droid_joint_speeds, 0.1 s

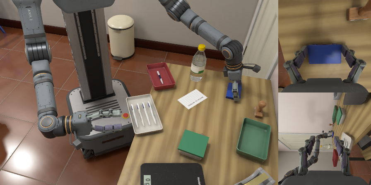R joints 20 5 59 97 -78 168, 570 -37 760, 26 97 0, 0 0 -100, 62. L joints 13 39 67 26 -68 -143, 509 558 631, 23 26 -94, 74 -67 0, 100. Torso joints 600. Camera 1108 -155 1435, -67 25 -70, 36 93 -1

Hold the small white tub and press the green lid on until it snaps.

[0.00, 0.00, 0.00, 0.00, 0.00, 0.00, 0.42, -0.08, 0.01, 0.11, 0.01, -0.02, 0.07, 0.09, 0.000]
